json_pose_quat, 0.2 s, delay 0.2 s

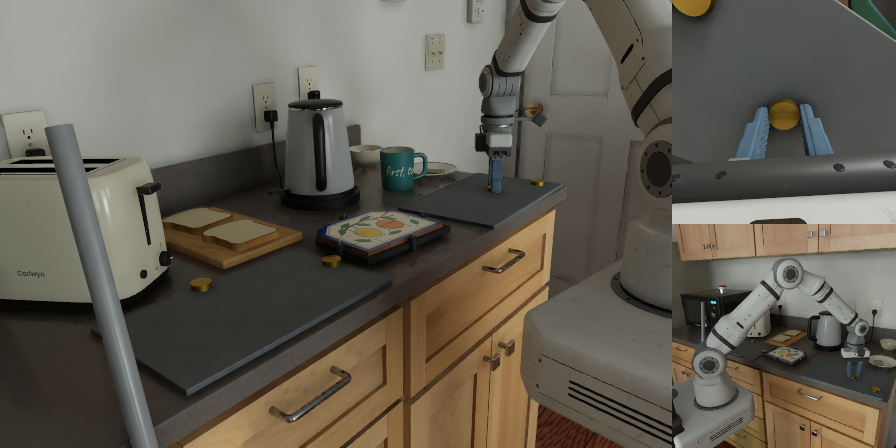R 563 -306 24, 0 0 -100, -69 72 0, 30. Base. Camera -167 722 351, 75 -59 -32, -63 -78 -4
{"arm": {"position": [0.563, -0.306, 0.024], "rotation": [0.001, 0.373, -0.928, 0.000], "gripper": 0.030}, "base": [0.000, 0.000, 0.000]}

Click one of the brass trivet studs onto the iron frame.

{"arm": {"position": [0.562, -0.306, 0.033], "gripper": 0.020}}
